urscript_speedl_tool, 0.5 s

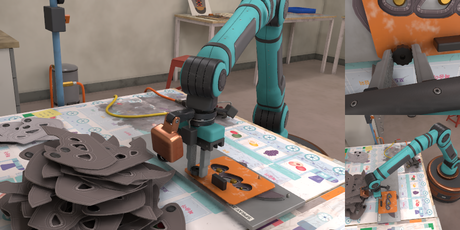R 76 423 759, 1 100 1, 67 0 -75, 29. Base. Camera 464, 1 36 93, 100 -4 0

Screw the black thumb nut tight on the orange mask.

speedl(in_tool([0.000, 0.002, 0.001, 0.00, 0.00, 2.08]), a=5)
rq_move(254)
set_base([0.000, 0.000, 0.000])
